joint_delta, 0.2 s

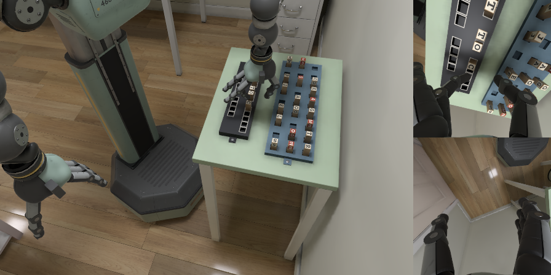R joints -8 125 -6 120 -59 23 37, 391 -467 233, 0 0 -100, 0 100 0, 126, tips 0 -75 145, 23 74 147, 0 74 147, -23 74 147. L joints 96 29 -113 105 -69 0 22, 491 134 78, 0 0 -100, 80 60 0, 43, tips 0 31 145, 23 -101 130, 0 -29 146, -23 -99 133. Torso joints 766. Base. Camera 811 -484 803, -40 44 -81, 80 59 -7

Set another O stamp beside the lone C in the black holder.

R499499500500500499500500 L487504516448487508600501t500500500i500500500m500500500r500497497 B500500500
